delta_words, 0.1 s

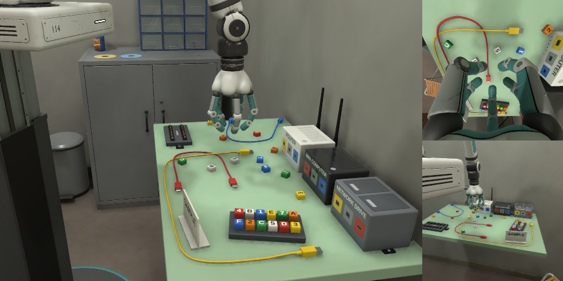R 60 347 937, 2 100 -3, 71 -4 -70, 44, tips 0 -30 147, 29 -9 146, 18 24 147, -18 24 147, -29 -9 147. Base. Camera 472, 0 39 92, 100 -1 0

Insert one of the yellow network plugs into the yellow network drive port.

R right 11 down 13 away 27 tipaway 1 cw 9 tipright 2 close 1t500500500i500500500m500500499r500500499l500500499
